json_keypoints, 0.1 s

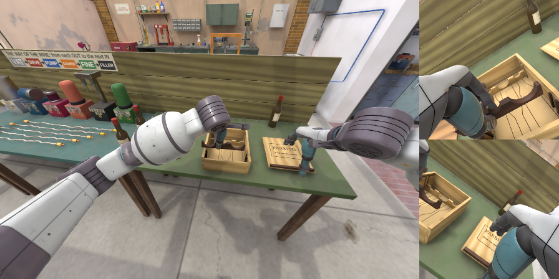R 645 -257 172, 10 1 -99, 99 8 11, 119, tips 21 -14 152, 30 130 154, 6 130 155. L 715 37 136, 4 1 -100, -100 -5 -4, 6, tips 21 -44 152, 33 -70 154, 9 -71 154. Base. Camera 235 11 553, 77 11 -63, 14 -99 0
{"right": {"points": [632.7, -258.7, 291.3, 576.4, -263.2, 164.7, 714.1, -251.6, 179.3], "thumb": [21.3, -13.6, 151.9], "index": [29.9, 129.6, 153.6], "middle": [5.7, 130.3, 154.5]}, "left": {"points": [709.9, 36.1, 256.1, 701.8, 36.1, 135.7, 727.7, 37.5, 136.7], "thumb": [21.4, -44.0, 152.4], "index": [32.9, -69.9, 154.3], "middle": [8.6, -70.8, 153.9]}, "base": [0.0, 0.0, 0.000]}

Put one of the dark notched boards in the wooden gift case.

{"right": {"points": [632.3, -258.4, 291.6, 576.1, -262.9, 164.9, 713.8, -251.3, 179.7], "thumb": [21.2, -13.5, 151.9], "index": [30.0, 129.5, 153.6], "middle": [5.7, 130.2, 154.5]}, "left": {"points": [709.9, 21.2, 252.6, 704.9, 21.0, 132.3, 724.8, 22.1, 133.1], "thumb": [23.4, -61.4, 146.6], "index": [31.7, -62.6, 152.0], "middle": [8.0, -63.2, 150.4]}, "base": [0.2, 0.1, 0.000]}
